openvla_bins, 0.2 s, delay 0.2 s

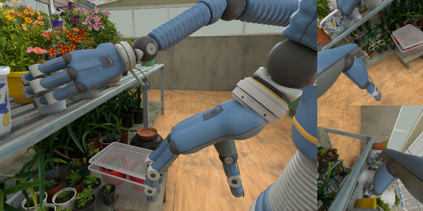R -304 -31 497, -91 35 21, -13 24 -96, 76, tips 27 22 198, 37 122 199, 7 126 199, -22 123 194. L 86 183 405, 1 95 30, 99 4 -16, 154, tips 26 17 196, 37 -167 198, 7 -168 200, -22 -169 194. Camera 712, -1 -95 -30

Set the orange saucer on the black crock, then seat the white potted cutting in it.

128 119 125 128 128 128 98 128 128 128 128 128 128 128 128 128 128 127 127 128 128 128 128 128 128 255 128 128 128 128 128 128 128 128 128 128 128 128
